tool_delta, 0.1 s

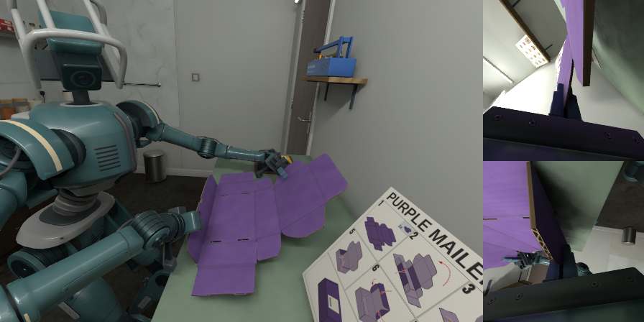R -110 408 540, 30 51 81, -91 41 9, 3. L 178 334 720, 13 -2 -99, 72 69 9, 3. Base. Camera 469, 2 36 93, 100 -5 0

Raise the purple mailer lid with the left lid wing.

R501500507499508499497 L518481492511496526497 B500500500
